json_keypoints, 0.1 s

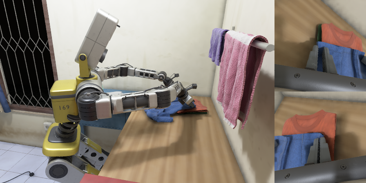R 671 57 61, 68 22 -70, 14 -97 -17, 2. L 685 214 56, 67 -33 -66, -18 -94 29, 12. Base. Camera 69 -918 563, 22 91 -36, 97 -24 1
{"right": {"points": [588.6, 30.1, 144.0, 669.0, 67.6, 62.5, 672.1, 46.0, 58.7]}, "left": {"points": [604.2, 254.4, 134.9, 682.0, 199.4, 60.3, 687.8, 229.3, 51.0]}, "base": [0.0, 0.0, 0.000]}

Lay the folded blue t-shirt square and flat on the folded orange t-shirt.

{"right": {"points": [588.7, 30.2, 144.1, 669.1, 66.9, 62.3, 672.0, 46.9, 58.8]}, "left": {"points": [603.2, 250.3, 136.0, 681.3, 197.2, 60.7, 686.4, 223.3, 52.6]}, "base": [0.2, 0.1, 0.000]}
